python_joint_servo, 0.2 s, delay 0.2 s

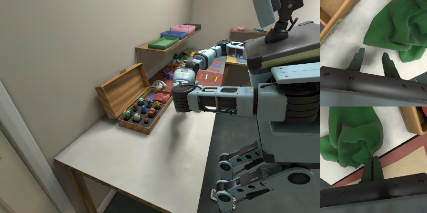R joints 110 54 -105 113 79 -73 -7, 442 -257 829, 0 1 -100, 93 -36 0, 2. L joints 98 -5 -89 77 74 -88 28, 443 -106 839, -1 0 -100, -81 -59 0, 43. Torso joints 424. Base. Camera 267 738 1374, 30 -78 -55, -93 -38 3
right.servo_j([1.913, 0.935, -1.836, 1.979, 1.387, -1.280, -0.128])
right.gripper.move(0.002)
left.servo_j([1.717, -0.087, -1.561, 1.345, 1.291, -1.544, 0.495])
left.gripper.move(0.043)
torso.move(0.424)
base.move(0.000, 0.000, 0.000)

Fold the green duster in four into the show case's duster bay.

right.gripper.move(0.000)
left.servo_j([1.712, -0.108, -1.569, 1.297, 1.288, -1.528, 0.419])
